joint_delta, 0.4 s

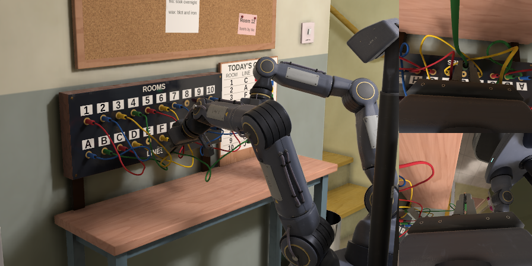R joints -11 28 39 67 -6 94 -64, 396 27 199, -17 42 -89, -93 -38 0, 5. L joints 10 7 26 95 -47 39 32, 567 221 164, 76 1 -65, 0 100 0, 13. Torso joints 255. Base. Camera -704 1314 630, 70 -67 -24, -69 -72 0

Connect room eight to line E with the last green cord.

R500500500500500500500495 L483567503398501551469488 B500500500
